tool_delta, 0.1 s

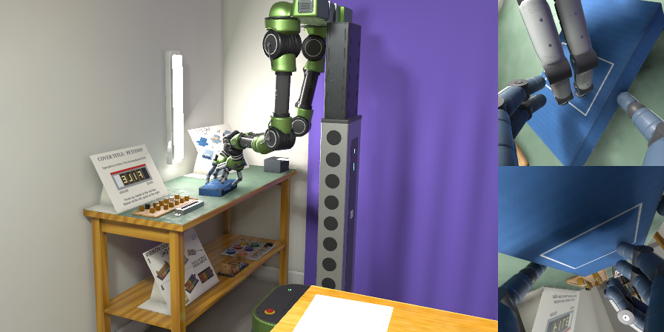R -168 568 2575, -21 75 -63, 77 -27 -58, 79, tips 0 -49 145, 12 48 147, -12 48 147. L -115 552 2541, -47 79 40, 88 47 10, 82, tips 0 51 145, 12 -48 147, -12 -48 147. Base. Camera 618, 0 19 98, 100 -1 0

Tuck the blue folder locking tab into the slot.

R501502501500500500499t500500500i500500500m500501500 L501496503500500500499t500500500i500500500m500500500 B500500500
